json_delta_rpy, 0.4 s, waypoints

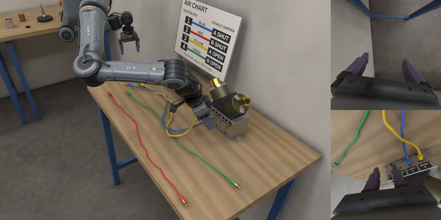R 323 -692 103, 46 -9 -88, 21 98 0, 36. L 258 191 42, 0 0 -100, -100 -1 0, 94. Base. Camera -115 -1340 747, 30 74 -61, 93 -38 -1

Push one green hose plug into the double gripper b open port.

{"right": {"position": {"x": -11.7, "y": -82.7, "z": 0.9}, "rotation": {"roll": -0.3, "pitch": -1.4, "yaw": -25.4}}, "left": {"position": {"x": 0.4, "y": -0.2, "z": 0.1}}, "base": {"forward": -0.1, "left": 0.0, "turn_left": 0.0}}
